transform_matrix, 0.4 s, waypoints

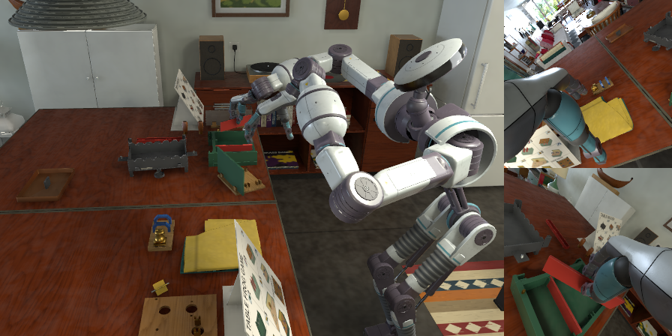R 724 -622 287, 11 -16 -98, 53 -83 19, 1, tips 22 47 153, 33 69 154, 9 69 154. L 681 32 479, 0 0 -100, -100 0 0, 119, tips 22 14 152, 30 -130 154, 6 -130 154. Base. Camera 942 1367 1069, -13 -88 -47, -99 14 1
right matrix: 0.843 0.525 0.114 0.724 0.537 -0.828 -0.158 -0.622 0.012 0.194 -0.981 0.287; gripper: 0.001; thumb: 0.022 0.047 0.153; index: 0.033 0.069 0.154; middle: 0.009 0.069 0.154
left matrix: 0.000 -1.000 0.002 0.681 -1.000 0.000 0.003 0.032 -0.003 -0.002 -1.000 0.479; gripper: 0.119; thumb: 0.022 0.014 0.152; index: 0.030 -0.130 0.154; middle: 0.006 -0.130 0.154
base: 0.000 0.000 0.000

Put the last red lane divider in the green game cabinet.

right matrix: 0.998 0.067 0.014 0.730 0.068 -0.983 -0.168 -0.707 0.003 0.169 -0.986 0.226; gripper: 0.000; thumb: 0.024 0.060 0.149; index: 0.033 0.064 0.153; middle: 0.008 0.064 0.152
left matrix: 0.000 -1.000 0.001 0.682 -1.000 0.000 0.003 0.032 -0.003 -0.001 -1.000 0.479
